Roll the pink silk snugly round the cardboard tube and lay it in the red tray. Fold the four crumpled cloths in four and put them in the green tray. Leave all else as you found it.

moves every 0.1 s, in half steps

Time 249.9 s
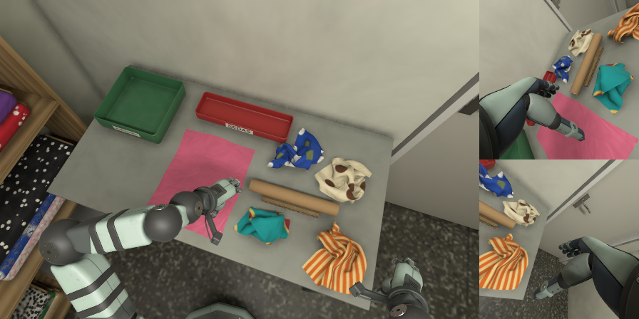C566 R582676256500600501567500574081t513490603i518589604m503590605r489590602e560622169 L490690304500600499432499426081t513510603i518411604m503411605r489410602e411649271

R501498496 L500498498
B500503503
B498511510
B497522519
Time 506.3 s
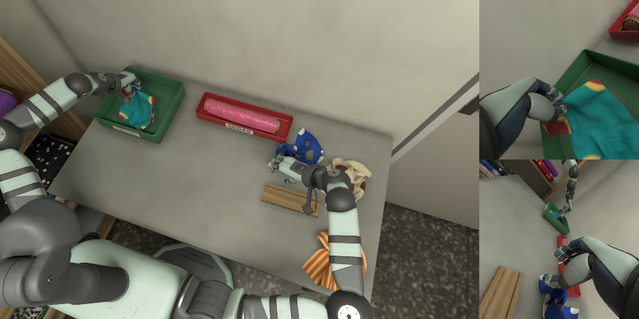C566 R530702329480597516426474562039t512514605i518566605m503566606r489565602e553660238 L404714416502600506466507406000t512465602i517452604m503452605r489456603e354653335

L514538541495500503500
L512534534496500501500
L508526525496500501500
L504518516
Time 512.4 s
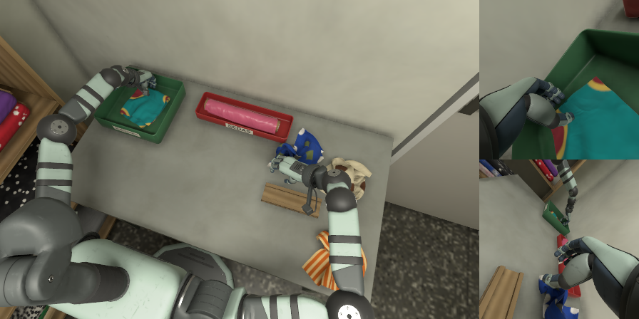C566 R530702329480597516426474562039t512514605i518566605m503566606r489565602e553660238 L409729431499600498466498406031t512482604i518439606m504439606r489439602e377665345

L496442491505502497500
L494438482505502497500t500501500i500499500r500499500
L494440476507500498500t500501500m500499500
L491442469t500501500e464470480
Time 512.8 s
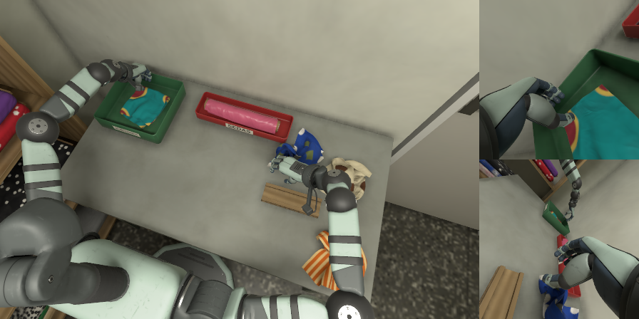C566 R530702329480597516426474562039t512514605i518566605m503566606r489565602e553660238 L409718428501600502466502406032t512483604i518438606m504438606r489438602e370657342

L489446462504500499500t500501500i500499500r500499500
L489456456505500497500t500501500m500499500
L488464449504500499500t500501500
L488472443502500499500t500502500i500499500m500499500r500499500
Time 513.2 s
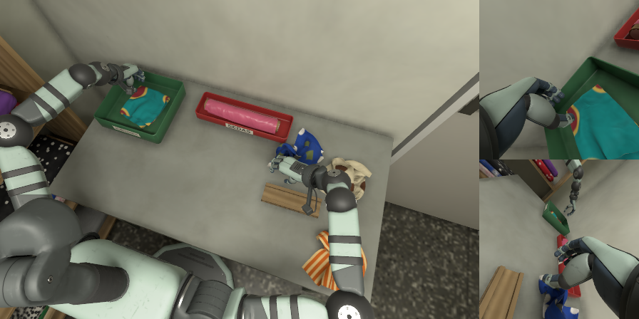C566 R530702329480597516426474562039t512514605i518566605m503566606r489565602e553660238 L406707418502600506466506406034t512484604i518437606m504437606r489437602e360651336

L488478441502500499500
L488482443502500499500i500499500m500499500r500499500
L488484449r500499500
L492488461502500500500i500499500
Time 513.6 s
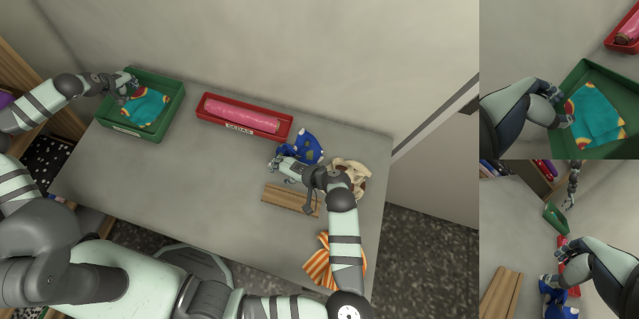C566 R530702329480597516426474562039t512514605i518566605m503566606r489565602e553660238 L404703406503600508466509406037t512485604i518436606m504436606r489436602e349648329

L494490474
L497494487
hold
hold
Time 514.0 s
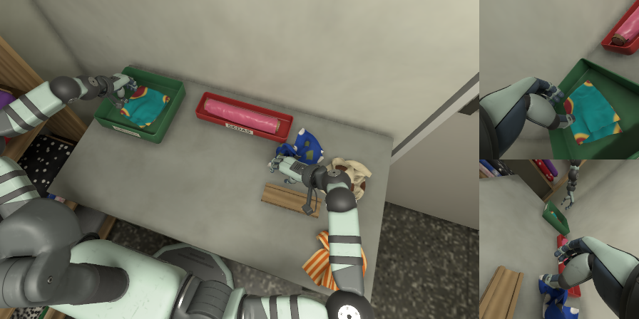C566 R530702329480597516426474562039t512514605i518566605m503566606r489565602e553660238 L404702404503600508466509406037t512485604i518436606m504436606r489435602e347647327

R498500500498506500500 L504498493497500495500
R497500503498516500500 L508496485497500489500t501501500m500499500r500499500
R494500507497524497500 L511492480494498484500
R494502507495530497500 L516490477493498480500
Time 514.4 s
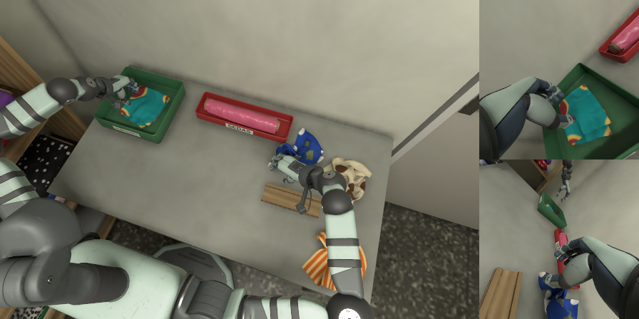C566 R530703330482597516433476570039t512514605i518566605m503566606r489565602e553660237 L406702401510599505467508406038t513486604i518435606m504435606r489435602e345648326

R494504509495532497500 L519490474493500478500
R496504509495532497500 L517492473493500478500
R495504511495532497500 L517492475491498479500
R493504511497532497500i500499500m500499500 L519492476491498479500
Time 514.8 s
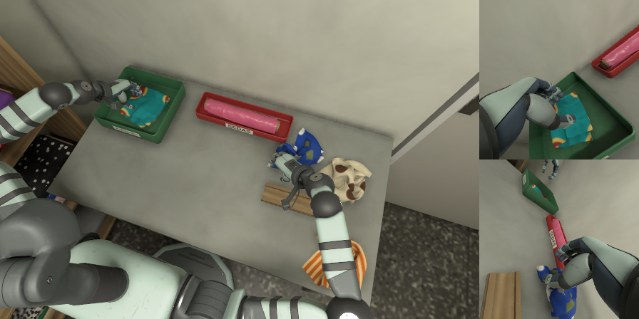C566 R529704333489598516452481585039t512514605i518566605m503566606r489565602e553660236 L410700396526597500470508405038t513486604i518435606m503435606r489435602e340651325

R494504509497532497500 L519492474491498477500
R496502509495532497500 L517492473491498477500t500501500
R496502509495532497500 L517492473493498480500
R493504511495532497500 L519492474493500480500
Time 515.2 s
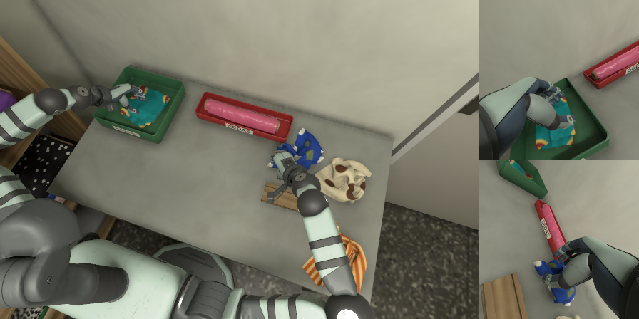C566 R528705336495599514477485596038t512514605i518565605m503565606r489565602e552657238 L416698390543590494473507404039t513487604i518435606m503435606r489435602e336655323

R493504511495532497500 L519492474491500477500
R496506509495532497500 L519494476491498477500i500499499m500499499
R496506509494530499500 L522496472494496476500
R497508512496530499500t500501500r501500500 L524498469494496474500i500499500
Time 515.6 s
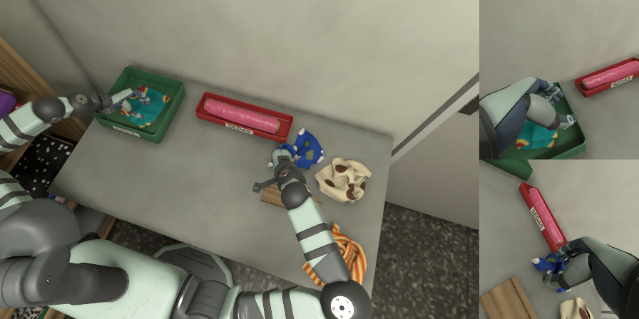C566 R527706338499599511498489599038t512514605i518565605m503565606r489565602e549651243 L420697385557581490475506403040t513487604i518435605m503434605r489435602e332659322

R497510512496528499500 L527500468493496471500
R497512512496526501500 L529502468493494469500
R497514512498526501500 L531504467496492468500
R499514512498526501500r500499500e484488539 L532504465496492468500
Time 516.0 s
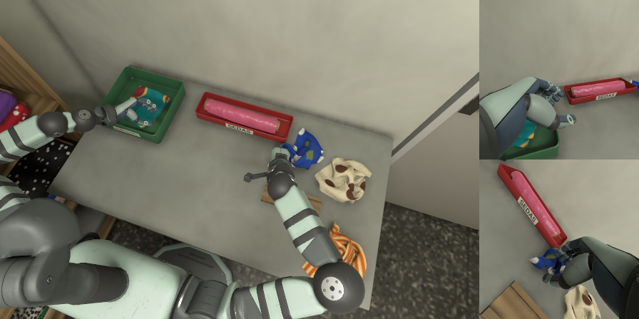C566 R527710341501600508521492597038t512514605i518565605m503565606r490565602e545646251 L428697377577564490482506402040t513487604i518434605m503434605r489435602e328666320

R497512512498526501500e481490541 L532504465494494467500
R497512512496526499500e478486544 L532504465494494467500
R499514512496526499500e476486545 L532504465494492467500
R499512512498526501500i500499500m500499500 L532504465496492468500
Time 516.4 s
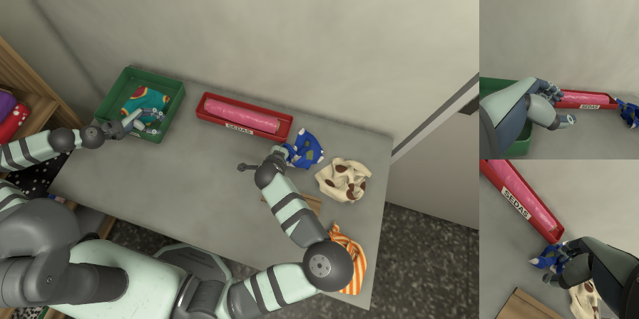C566 R526713345501600505541495591038t512514605i518565605m503565606r490565602e541643260 L436697369590542492489505401040t513487604i518434605m503434605r489435602e326671319

R497514512498526501500 L532506465496494468500
R497512512498526501500 L534504465496494468500
R499514512496526501500 L534504463494494467500
R499512512496526501500 L534506463493494469500
